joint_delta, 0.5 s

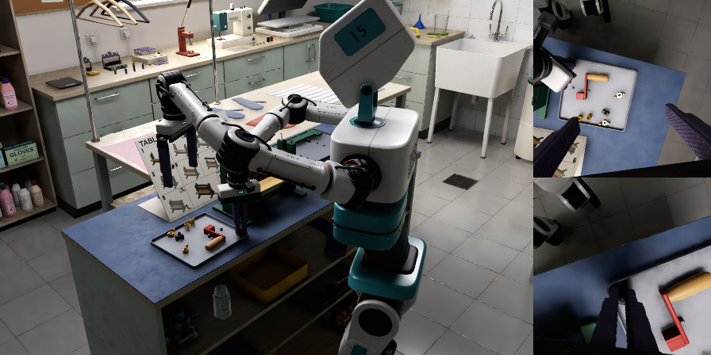R joints 98 -8 -107 73 -76 75 -53, 434 101 28, 0 0 -100, 76 65 0, 11. L joints 118 33 -96 64 108 -108 33, 537 257 289, 0 0 -100, 0 100 0, 128. Torso joints 396. Base. Camera -202 1401 922, 35 -83 -44, -93 -38 -2

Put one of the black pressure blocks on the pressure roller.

R549517530516535537518490 L500500500501500501501500 B500500500
